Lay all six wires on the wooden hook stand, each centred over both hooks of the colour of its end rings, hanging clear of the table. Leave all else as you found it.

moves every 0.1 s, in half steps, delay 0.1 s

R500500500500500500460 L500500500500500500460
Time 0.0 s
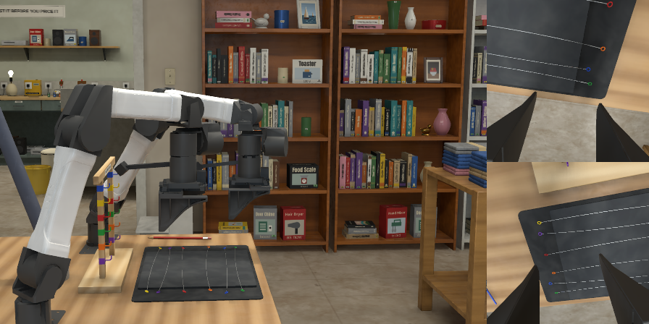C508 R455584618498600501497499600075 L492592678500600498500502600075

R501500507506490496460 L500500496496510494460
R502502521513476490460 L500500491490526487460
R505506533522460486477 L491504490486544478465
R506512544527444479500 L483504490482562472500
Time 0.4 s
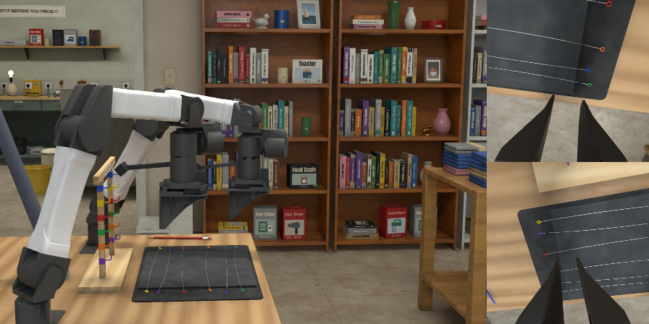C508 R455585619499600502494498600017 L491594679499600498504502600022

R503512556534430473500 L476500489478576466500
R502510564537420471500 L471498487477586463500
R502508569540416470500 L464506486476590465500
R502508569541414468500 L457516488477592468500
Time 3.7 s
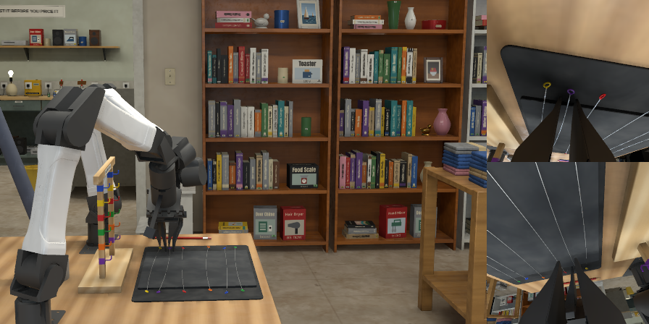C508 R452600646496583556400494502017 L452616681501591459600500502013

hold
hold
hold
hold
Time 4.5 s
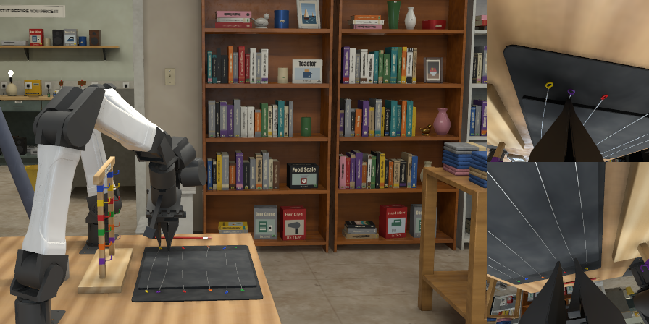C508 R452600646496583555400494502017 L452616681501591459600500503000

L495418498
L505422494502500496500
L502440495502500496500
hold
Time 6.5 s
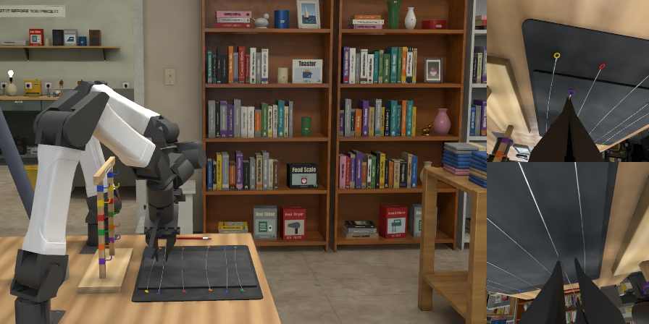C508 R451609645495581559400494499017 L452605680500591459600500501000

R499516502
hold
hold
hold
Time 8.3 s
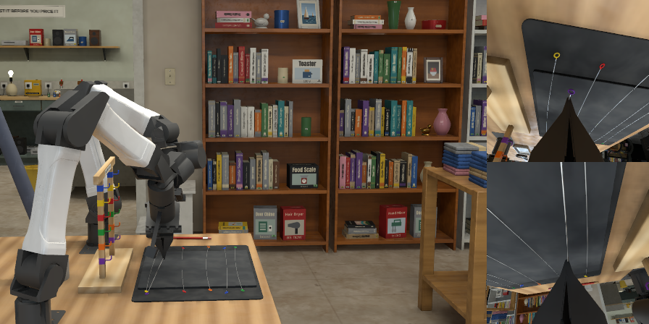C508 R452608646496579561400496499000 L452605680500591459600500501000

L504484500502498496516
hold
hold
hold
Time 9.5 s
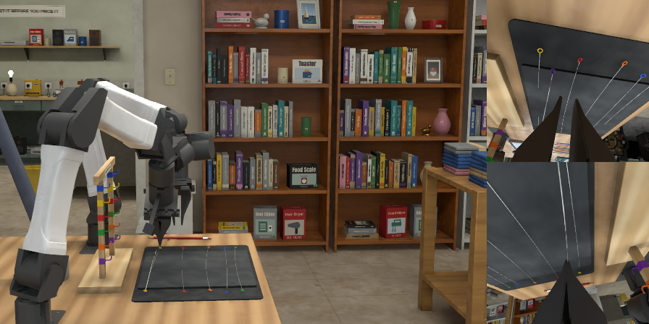C508 R449599646490586550401490497000 L460600684502591459600499503016

R408468481490472581500 L635544507495500487500
R413472483497474582500 L610538503495500487500
R430472484498478574500 L581528501496500489500
R444474488501482562500 L554516498
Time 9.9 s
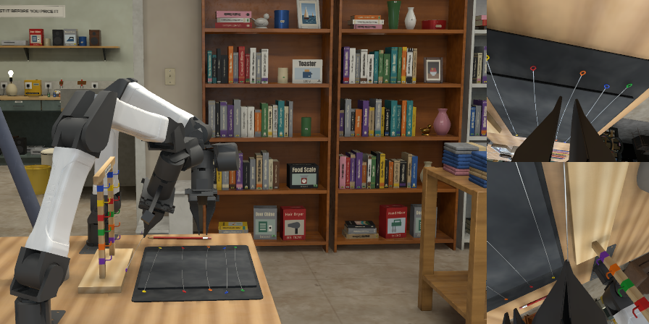C508 R440595646460581544409461489000 L475607686503591459600499505016

R457478494502486549500 L537508497496502494500
R470484500502490536500
R481494503
R491498505
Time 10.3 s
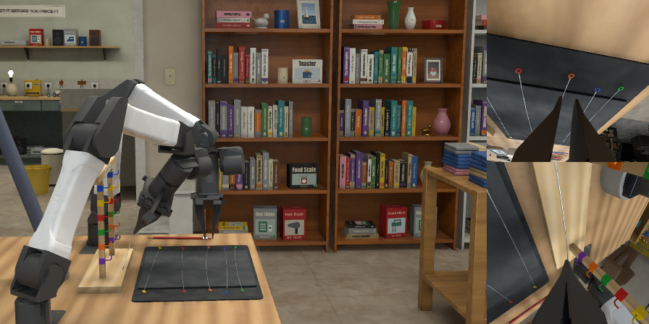C508 R435593645442571540419443484000 L477609686503591459600499505016

hold
hold
hold
hold
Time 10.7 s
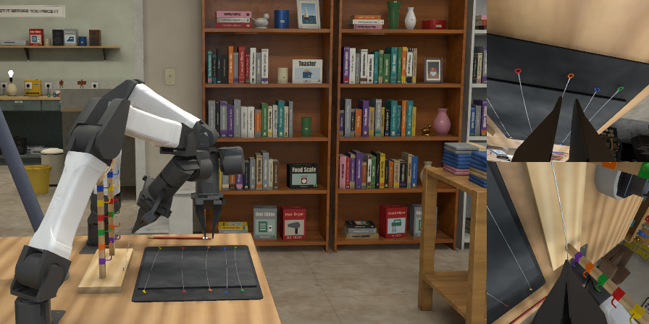C508 R434593645440569540421441483000 L477609686503591459600499505016

hold
hold
hold
hold
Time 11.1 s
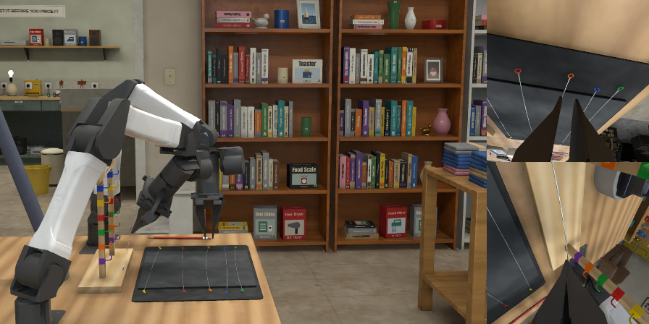C508 R434593645440569540421441483000 L478609686503591459600499505016

hold
hold
hold
hold
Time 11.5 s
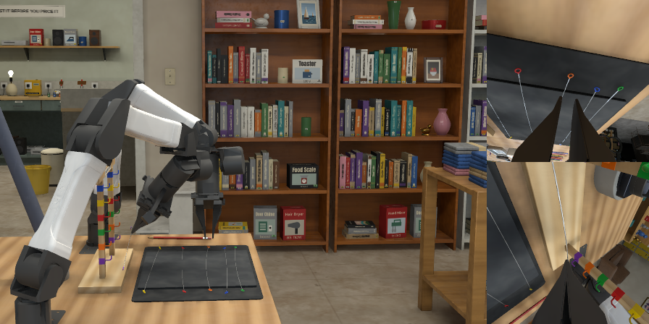C508 R434593645440569540421441483000 L478609686503591459600499505016

hold
R480496511505506504500 L512522488496498498500
R459490514505510502500 L503544479495496502500
R443490514 L499556478
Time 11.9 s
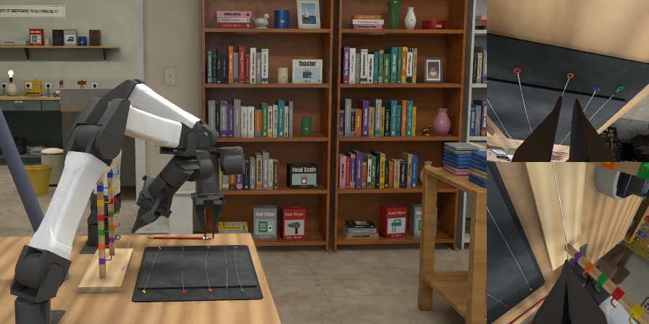C508 R433593645440569540421441483000 L478609686503591459600498504016

R436486511 L489562480497496507500
R442480513511504500500 L483556484
R456490511 L489544486497500507500
R479520508508502501500
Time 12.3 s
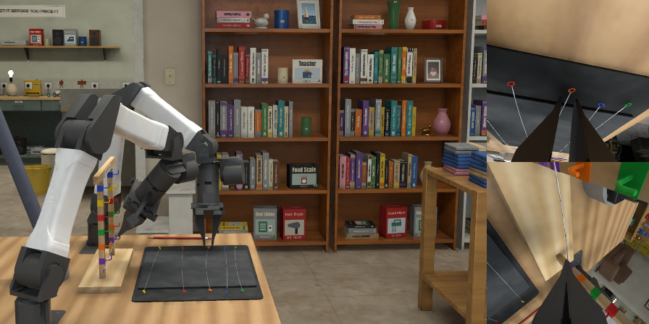C508 R425594645439569540422440485000 L477616684502591459600500505016

R498548505505502502500 L493524490
R506554507503500503500
R506550505
R505542504500500504500
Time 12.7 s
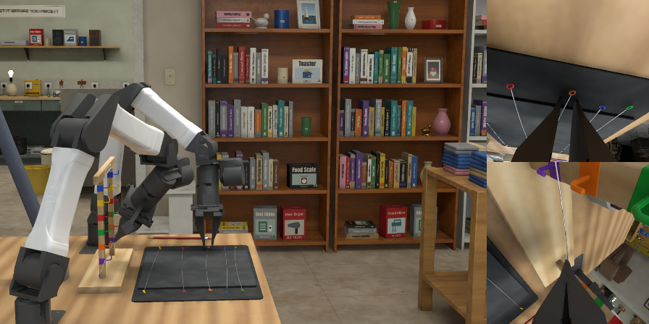C508 R424598644440568541422440486000 L477616684502591459600500505016

hold
hold
hold
hold
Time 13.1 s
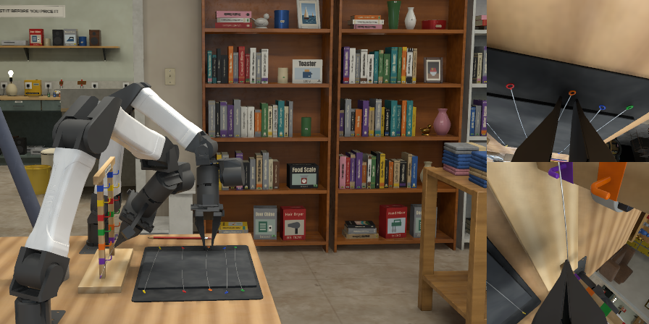C508 R424601645440568541422439486000 L477616684502591459600500505016

hold
hold
hold
hold
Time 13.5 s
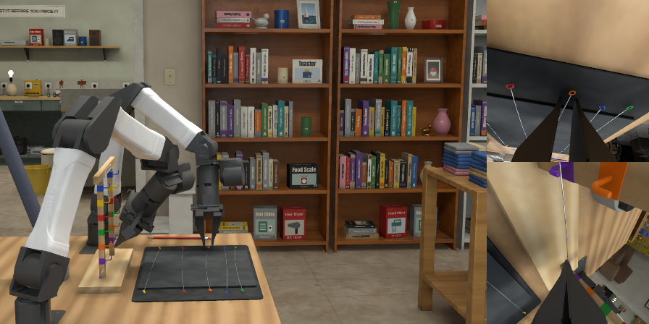C508 R424601645440568541422439486000 L477616684502591459600500505016

R502516501500500504518 L493524490496500505484
hold
hold
hold
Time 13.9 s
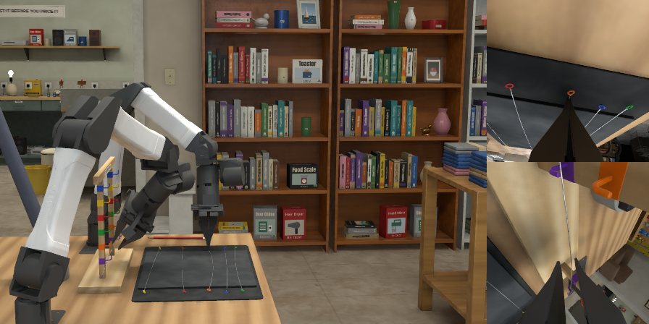C508 R424601645440568541422439486018 L477616684502591459600500505000

R502510501
R503492499499498506500
R512478497 L491510491
R529472498498496504500 L489478491
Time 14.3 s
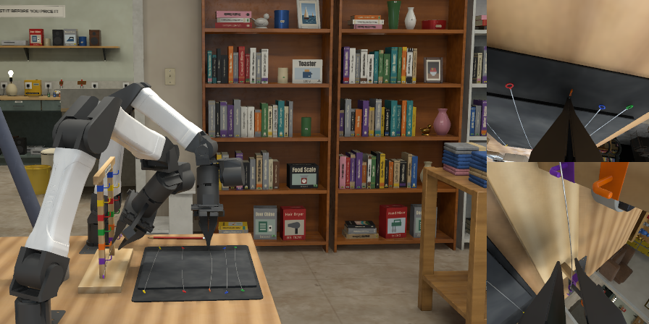C508 R424601645440568541422439486018 L477616684502591459600500505000

R561474501500498496500 L485448489
R603490500500502480500 L485426489497500503500
R642500500503506460500 L493412486
R684496510512514433500 L503412484496500494500
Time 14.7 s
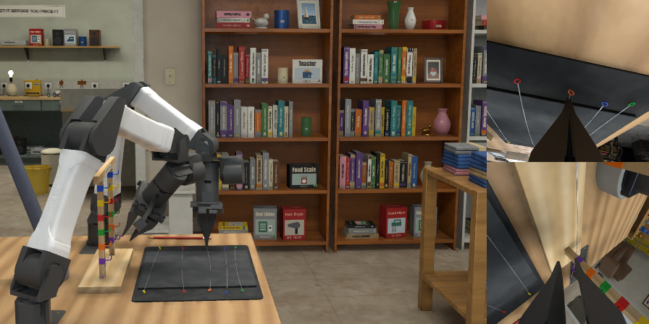C508 R433596646442569544420443485018 L476613684500591459600502505000

R708488520520520417500 L505428483496500494500
R715486528523522409500 L500452485
R709492532521522413500
R688510525516518424500
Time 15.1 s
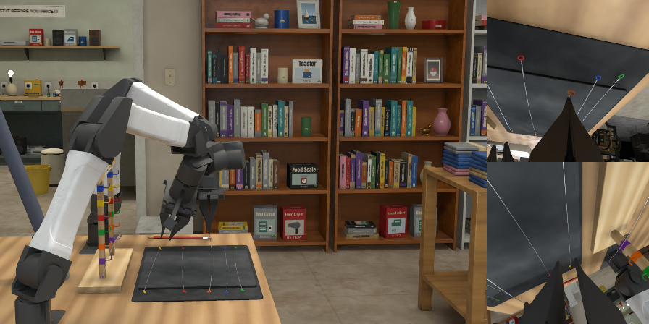C508 R457597647468580551406468491018 L477605683503591458600499505000

R655522516509514441500 L498478490496498498500
R612528508505510459500
R575532503501506474500
R546534501498504486500
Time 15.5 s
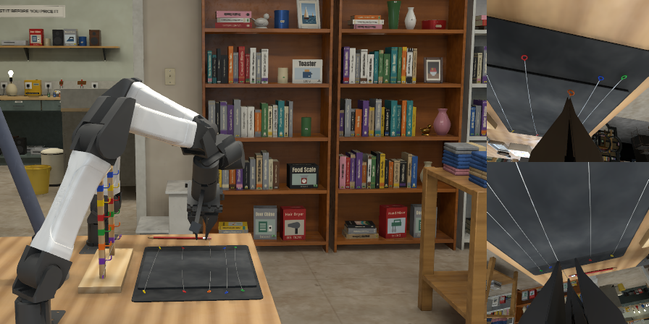C508 R475597649493582557400493497018 L477605683502591458600500505000

hold
hold
hold
R516536503503498497500
R518546508510498498500
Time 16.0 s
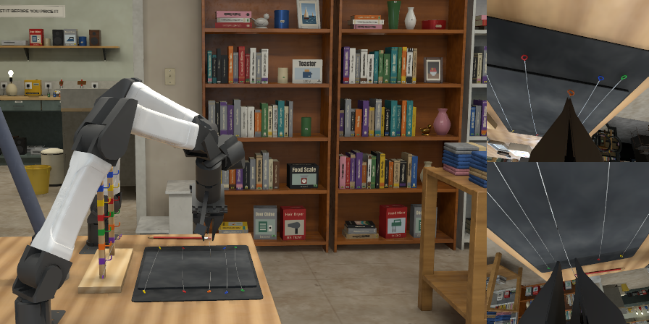C508 R478598649496581558400496498018 L477605683502591458600500505000

R519560506512498499500
R514568502
R510560502508496501500
R505550504505496502500
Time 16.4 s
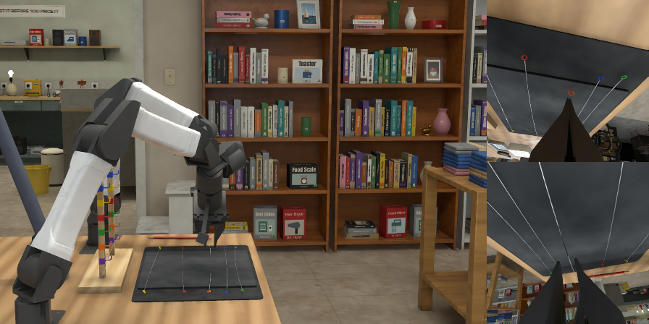C508 R479603649497580560400497499018 L477605683502591458600500505000

R500544504
R497540503501496503500
R496536500500496504500
hold
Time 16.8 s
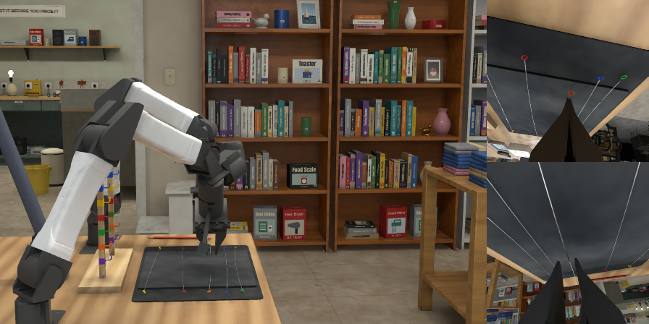C508 R480607649497579561400497499018 L477605683502591458600500505000

hold
hold
R497530501498498504500
R496532500
hold
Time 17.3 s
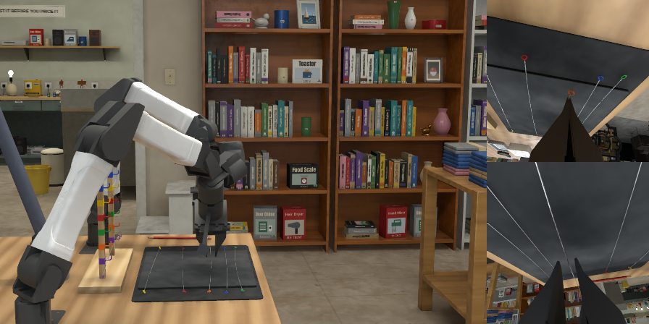C508 R480608649497580561400497499018 L477605683502591458600500505000

hold
hold
hold
R496530498497498503482
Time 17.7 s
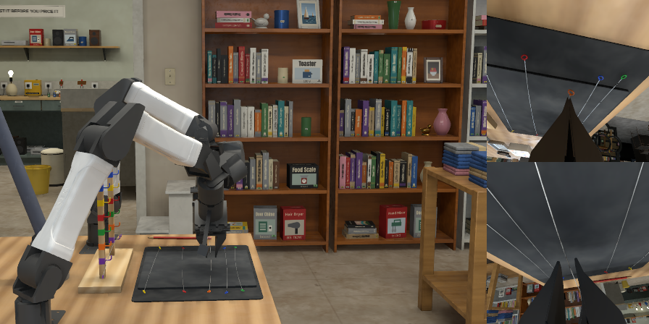C508 R480608649497580561400497499018 L477605683502591458600500505000

hold
hold
hold
hold
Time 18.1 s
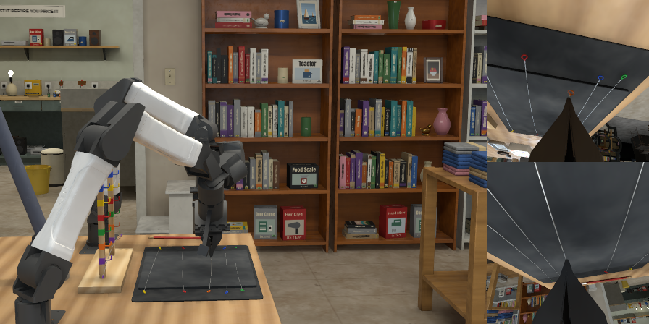C508 R479608649497580561400497499000 L477605683502591458600500505000

hold
R496528498497498503514
hold
hold
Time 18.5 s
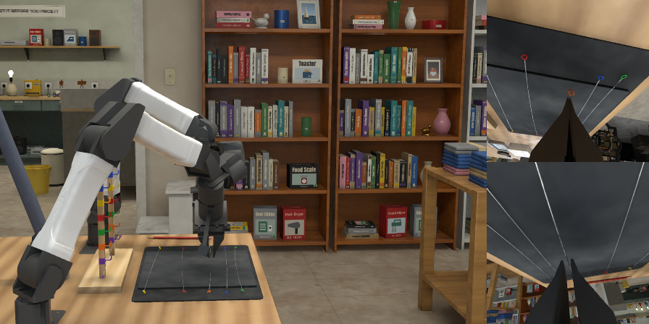C508 R479608649497580560400497499014 L477605683502591458600500505000

hold
R498530499
R498532499499498502500
R500534500
hold
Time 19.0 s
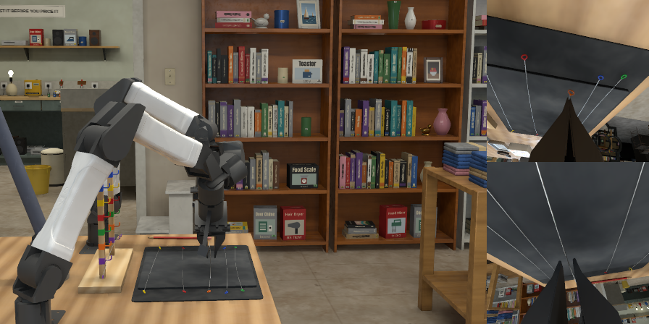C508 R480608649497580561400497499014 L477605683502591458600500505000

hold
hold
hold
R496528498497498503486
hold
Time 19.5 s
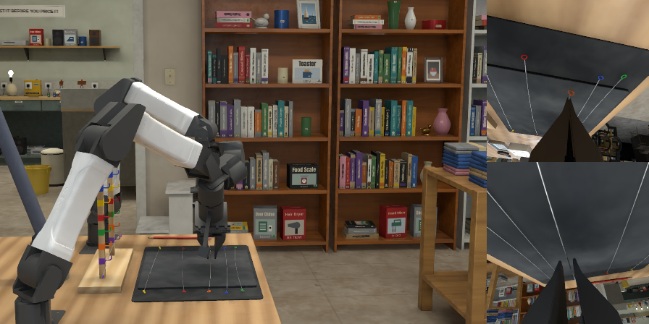C508 R480609649497579561400497499014 L477605683502591458600500505000

hold
hold
hold
hold
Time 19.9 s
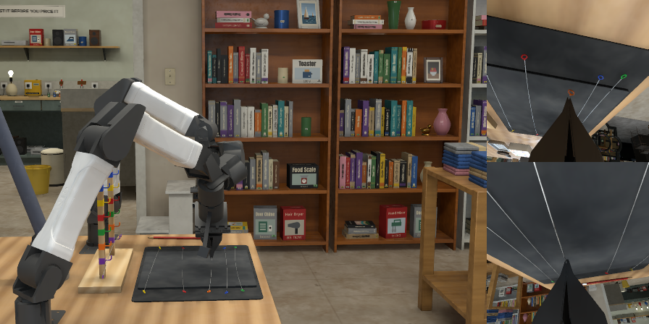C508 R480609649497579561400497499000 L477605683502591458600500505000

L500478491497498497516
hold
hold
hold
R491520490489500504500 L503470497497500497500
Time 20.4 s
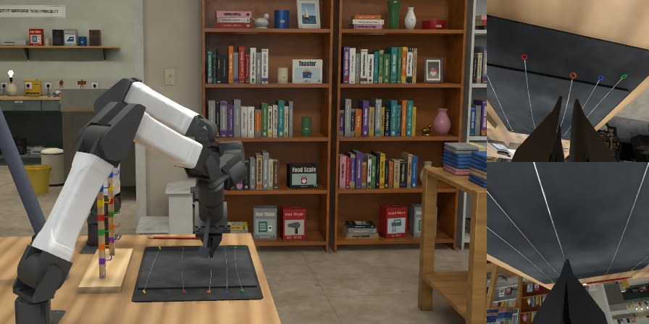C508 R480609649497579561400497499000 L477605683502591458600500505016

R480506476473500508500 L509456510495502496500
R463488464459502514500 L534460517496504494500
R445464462451502522500 L580482518498504490500
R407434472459500534500 L607516515498504490500
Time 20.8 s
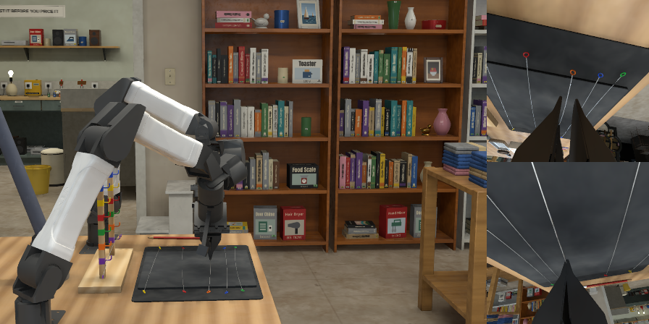C508 R479608648496582557400495499000 L478602684502591458600500505016

R360406479473500551500 L616552510502504496500
R323406476481500568500 L600568507503504499500
R298420467484500585500 L578552506503502497500
R301424466488502587500 L560528507
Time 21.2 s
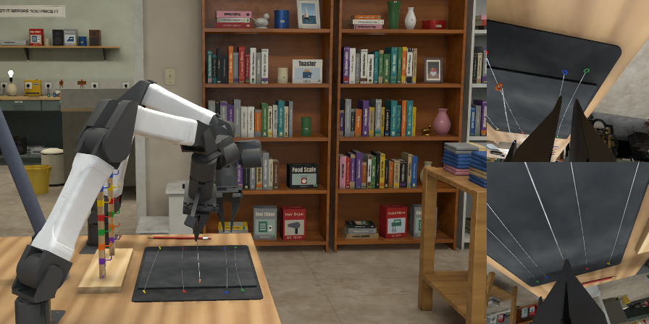C508 R467597648484587547401483498000 L491606686503591459600499505016

R322416473492502577500
R348416478496502564500 L534502508503500493500
R371426480498502554500
R399442481497500540500
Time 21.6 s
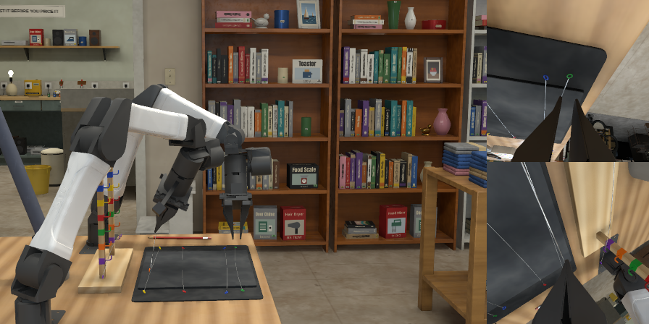C508 R445591645456579542413452499000 L495609685504591459600498505016

R428456485
R452466490
R466472492
hold
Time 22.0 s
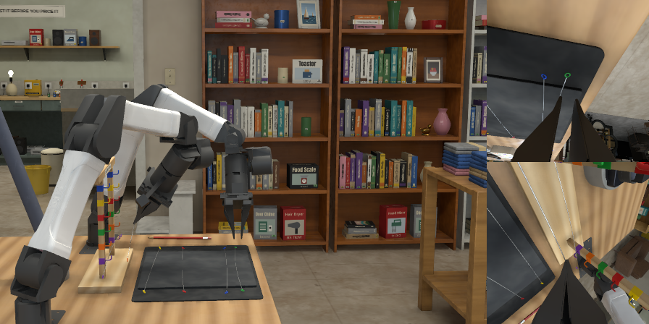C508 R435586644445573540420440499000 L496609685504591459600498505016

hold
hold
hold
hold
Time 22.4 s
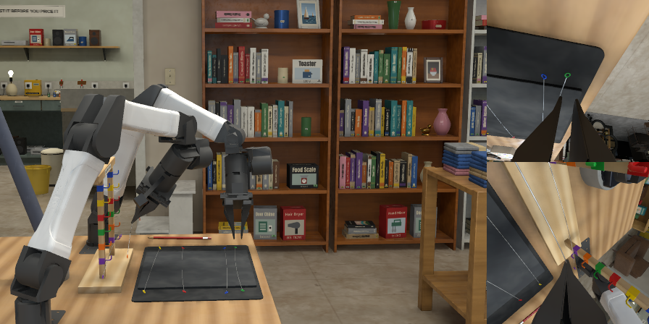C508 R434586644444572540421439500000 L496609685504591459600498505016

hold
hold
hold
hold
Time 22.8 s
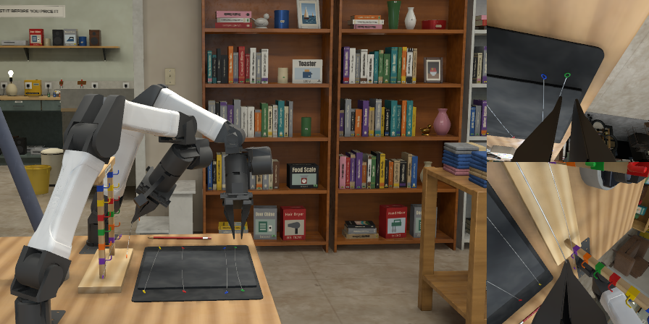C508 R434586644444572540421439500000 L496609685504591459600498505016

hold
hold
hold
R469478501506502507500 L504530500504500502500
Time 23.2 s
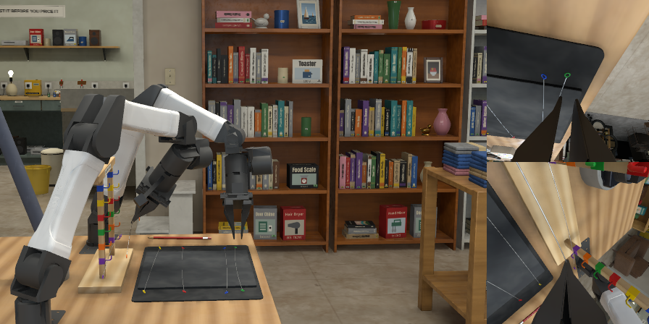C508 R434586644444572540421439500000 L496609685504591459600498505016

R455478508508502506500 L493552490506498505500
R440478511510502507500 L488564488506498507500
R436476515510502507500 L483570490
R441478515 L482564492505498509500
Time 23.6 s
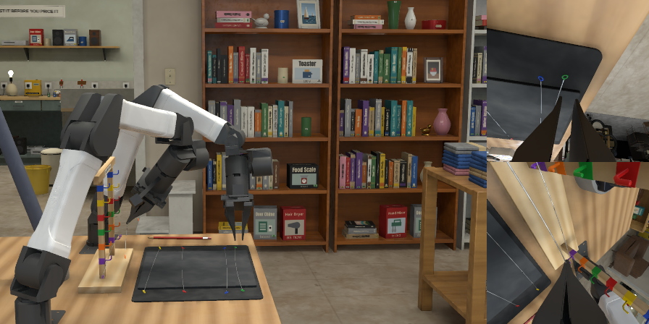C508 R430586643442571540422437500000 L496611685504591459600498505016

R449484510511502505500 L488550497506498507500
R459494508 L496536500505498504500
R471506507
R487530510507500503500
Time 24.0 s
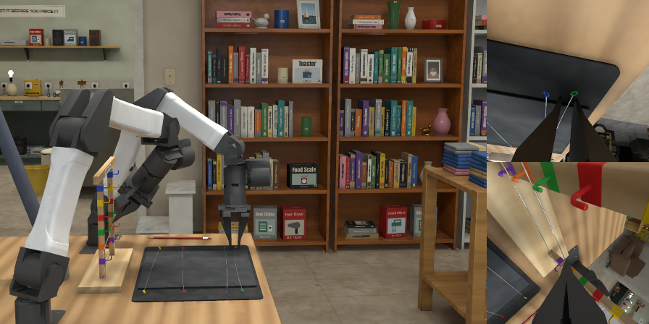C508 R423586644441570540423436499000 L494616684501592460600501505016

R502552510505500502500
R508554508503500503500
R508550506
R505540504500498504500
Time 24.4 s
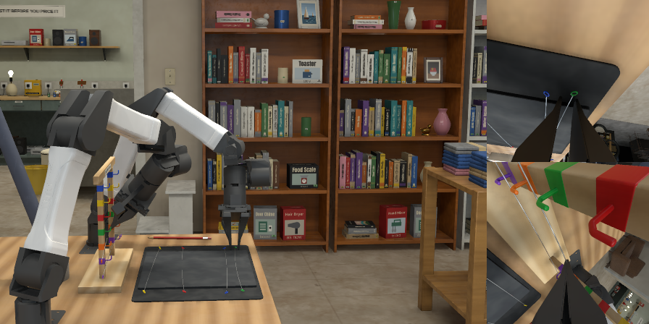C508 R422591643441570541424435499000 L494616684501592460600501505016

hold
R503522503
hold
hold
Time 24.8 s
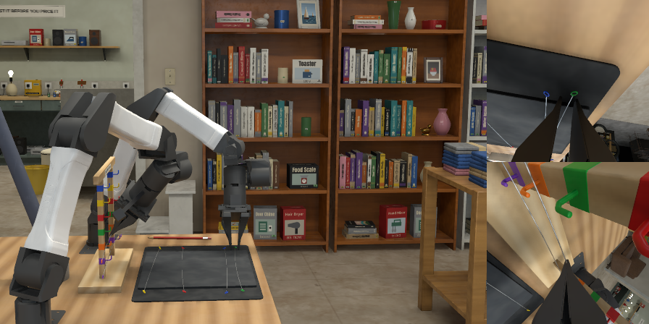C508 R422594644440570540424435499000 L494616684501592460600501505016

hold
hold
hold
hold
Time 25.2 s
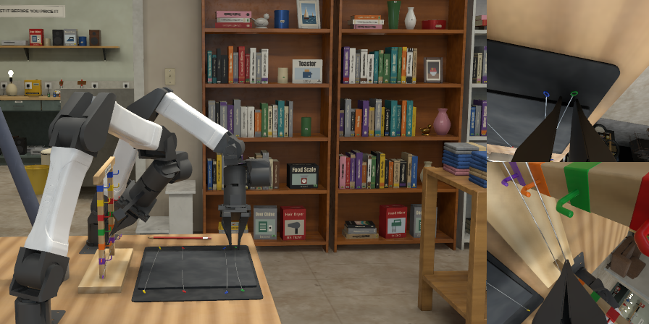C508 R422594644440570540424435499000 L494616684501592460600501505016

hold
hold
R503516503502500505518 L497530501503498503484
hold
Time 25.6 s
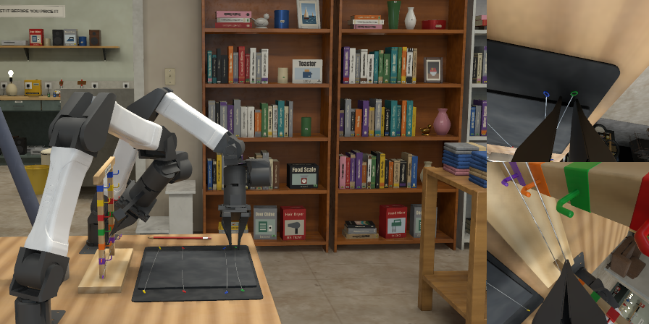C508 R422594644440570540424435499000 L494616684501592460600501505016

hold
hold
R504508502500498504500
R506490501498498505500
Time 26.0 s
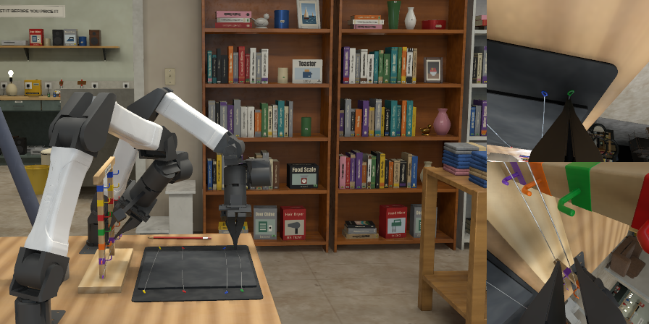C508 R422594644440569540424435499018 L494616684502591460600500505000

R513476499 L492508499
R521468498498496505500 L494466495501498503500
R540470498499496502500 L493432490499498502500
R570486494496496494500 L495410487497498501500
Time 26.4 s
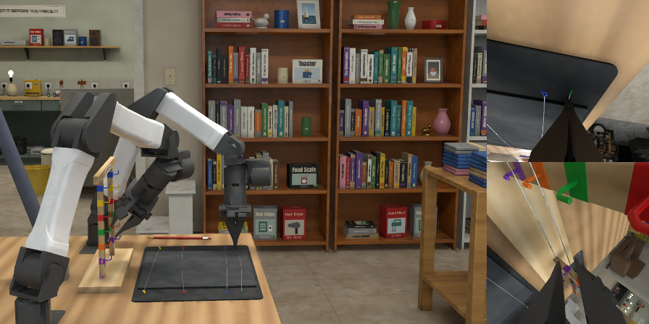C508 R424592644440569540424435499018 L494616684502591460600500505000

R609508496500496480500 L501402483495500498500
R651526504508500462500 L504408480494500493500
R682538509515502446500 L502426481494500493500
R698540512520502436500 L497448481
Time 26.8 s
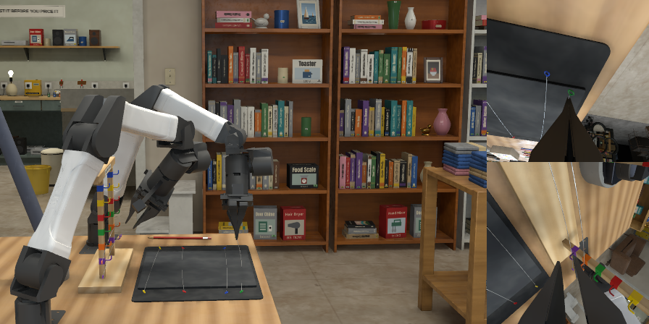C508 R436589646444571543420440497018 L495607683502591459600500505000

R706540519521502433500 L494462484
R710540525522502431500
R710540525522502431500
R707538522519504432500
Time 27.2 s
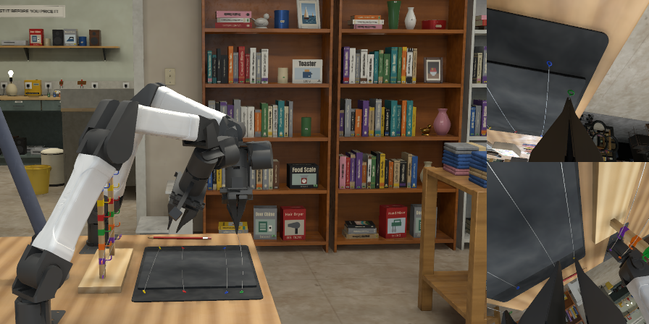C508 R461592647465578551408462496018 L495605682502591459600500504000

R697536520517504437500
R678532518516504444500
R647528513511504455500
R608524509
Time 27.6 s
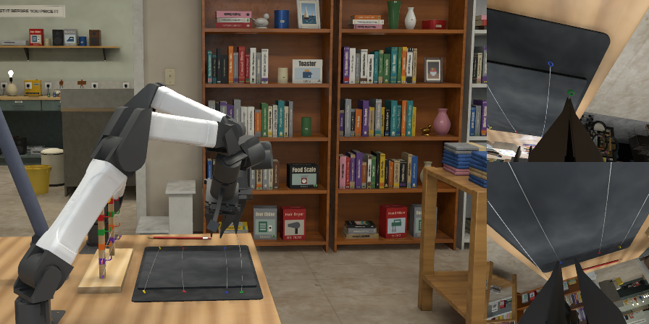C508 R486596648488580559401486498018 L495605682502591459600500504000

R574520507503502477500
hold
R533512504
R527512503
